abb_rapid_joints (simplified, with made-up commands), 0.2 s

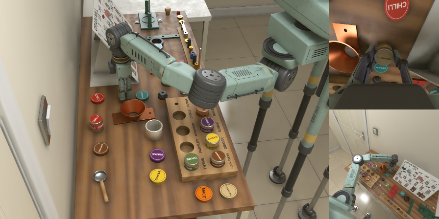R joints -21 107 87 89 -107 -92 -64, 719 -234 894, 0 -1 -100, -9 -100 1, 44. Torso joints 589. Base. Camera 999 794 1817, -29 -66 -70, -92 39 1
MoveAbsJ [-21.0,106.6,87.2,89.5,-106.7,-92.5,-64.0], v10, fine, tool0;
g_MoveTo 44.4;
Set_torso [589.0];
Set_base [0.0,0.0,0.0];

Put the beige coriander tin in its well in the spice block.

MoveAbsJ [-21.2,107.4,86.0,89.2,-107.5,-93.7,-64.0], v80, fine, tool0;
g_MoveTo 35.3;
